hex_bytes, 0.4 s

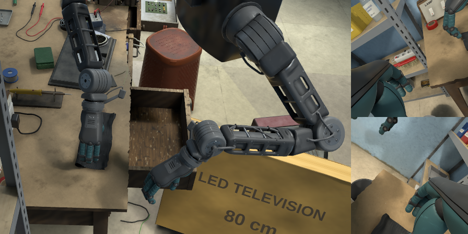R -104 1085 905, 0 100 0, -1 0 -100, 41, tips 15 18 124, 21 74 125, 4 75 125, -13 75 122. L 98 1043 755, 0 100 -1, 91 0 41, 55, tips 15 -12 124, 21 -82 126, 4 -82 125, -13 -82 121. Base. Camera 1870, 9 70 71, 99 -13 0

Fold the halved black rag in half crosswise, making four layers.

7E380D81080080080096F8017D181480082981380080D80F8008008008008008008008008006CF800800800800800800800800800800800800800800800
